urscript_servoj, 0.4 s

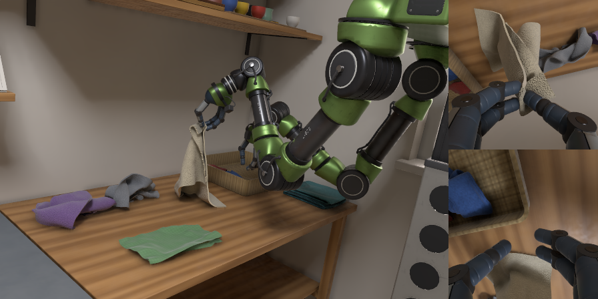R joints -18 15 112 -20 -82 -156, 591 -100 137, 14 0 -99, -97 18 -14, 28, tips 0 -23 146, 12 22 146, -12 22 147. L joints -21 31 115 -53 -109 -115, 620 126 292, 42 0 -91, 31 94 15, 1, tips 0 8 143, 12 -10 145, -12 -10 145. Torso joints 588. Base. Camera -286 1082 533, 63 -74 -23, -74 -66 13
servoj([-0.3152, 0.2542, 1.9535, -0.3429, -1.4344, -2.7305]) # right
rq_move(199) # right
set_thumb([0.000, -0.023, 0.146]) # right
set_index([0.012, 0.022, 0.146]) # right
set_middle([-0.012, 0.022, 0.147]) # right
servoj([-0.3665, 0.5344, 1.9989, -0.9238, -1.9110, -2.0151]) # left
rq_move(253) # left
set_thumb([0.000, 0.008, 0.143]) # left
set_index([0.012, -0.010, 0.145]) # left
set_middle([-0.012, -0.010, 0.145]) # left
set_torso([0.588])
set_base([0.000, 0.000, 0.0000])

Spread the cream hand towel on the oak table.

rq_move(198) # right
rq_move(255) # left
set_thumb([0.000, -0.006, 0.136]) # left
set_index([0.012, 0.003, 0.140]) # left
set_middle([-0.012, 0.002, 0.140]) # left
set_base([0.000, 0.000, -0.0001])
